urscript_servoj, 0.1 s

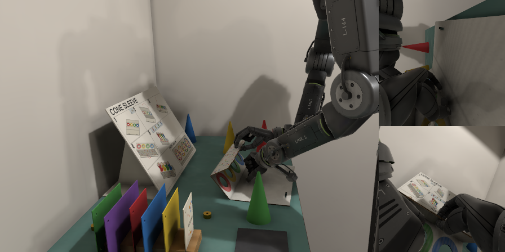R joints 10 23 -90 71 -93 -70 143, 338 -36 88, 71 32 -62, 64 6 77, 0, tips 12 35 103, 19 47 103, 6 47 104, -9 36 47, -19 35 42. L joints -16 9 -38 76 5 -3 -65, 299 9 4, 67 8 -74, -13 99 -1, 10, tips 13 -23 91, 14 -55 91, 5 -36 62, -8 -34 55, -18 -33 50. Torso joints 945. Base. Camera 45 951 440, 41 -87 -26, -91 -41 -5
servoj([0.1679, 0.4082, -1.5737, 1.2445, -1.6198, -1.2181, 2.4912]) # right
rq_move(255) # right
set_thumb([0.012, 0.035, 0.103]) # right
set_index([0.019, 0.047, 0.103]) # right
set_middle([0.006, 0.047, 0.104]) # right
set_ring([-0.009, 0.036, 0.047]) # right
set_little([-0.019, 0.035, 0.042]) # right
servoj([-0.2844, 0.1613, -0.6593, 1.3177, 0.0938, -0.0520, -1.1411]) # left
rq_move(224) # left
set_thumb([0.013, -0.023, 0.091]) # left
set_index([0.014, -0.055, 0.091]) # left
set_middle([0.005, -0.036, 0.062]) # left
set_ring([-0.008, -0.034, 0.055]) # left
set_little([-0.018, -0.033, 0.050]) # left
set_torso([0.945])
set_base([0.000, 0.000, 0.0000])

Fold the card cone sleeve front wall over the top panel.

servoj([0.1848, 0.4646, -1.5241, 1.3936, -1.4591, -1.0717, 2.3639]) # right
set_thumb([0.013, 0.047, 0.098]) # right
set_index([0.019, 0.043, 0.102]) # right
set_middle([0.004, 0.030, 0.094]) # right
set_ring([-0.009, 0.036, 0.046]) # right
set_little([-0.018, 0.035, 0.043]) # right
servoj([-0.2719, 0.1551, -0.6600, 1.2850, 0.0962, -0.0409, -1.1389]) # left
rq_move(211) # left
set_thumb([0.021, -0.021, 0.093]) # left
set_index([0.014, -0.061, 0.095]) # left
set_middle([0.005, -0.036, 0.063]) # left
set_little([-0.018, -0.033, 0.049]) # left
set_torso([0.944])
set_base([0.000, 0.000, 0.0001])
